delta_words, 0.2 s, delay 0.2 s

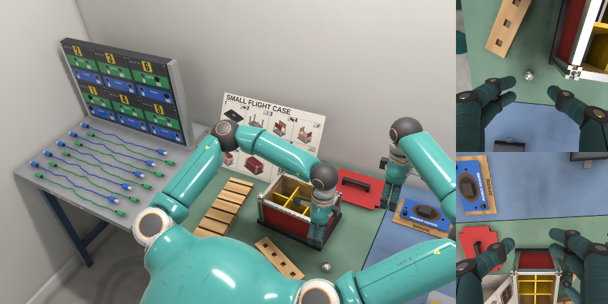R 353 876 763, 0 100 0, -53 0 -85, 45, tips 0 -32 145, 12 30 146, -12 30 147. L 155 979 734, -2 100 -2, 49 2 87, 41, tips 0 29 146, 12 -29 147, -12 -29 147. Base. Camera 1124, -8 65 76, 99 12 0

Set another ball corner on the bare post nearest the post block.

R right 0 open 1t500501500i500500500m500500500 L right 16 down 86 near 18 ccw 3 open 1t500500500i500500500m500499499 B500500500
